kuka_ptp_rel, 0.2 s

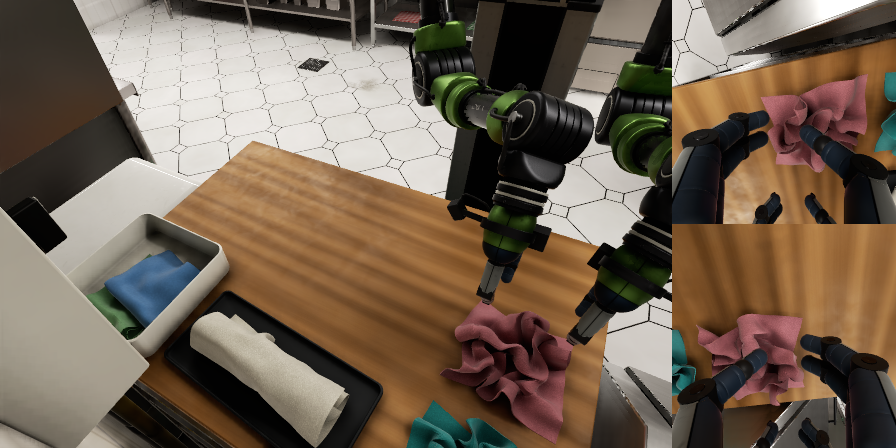R joints -39 24 88 -25 -80 -138, 562 115 91, 2 5 -100, -100 8 -1, 32, tips 0 -25 145, 12 24 147, -12 24 146. L joints 7 10 108 19 -80 160, 576 239 92, 2 -7 -100, 95 -30 4, 30, tips 0 24 145, 12 -23 147, -12 -23 147. Torso joints 686. Base. Camera 961 113 600, -57 -39 -72, -49 87 -7

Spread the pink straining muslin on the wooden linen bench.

L: GRIP(29.6)
SET_base({forward 0.0, left 4.0, turn_left -0.01})
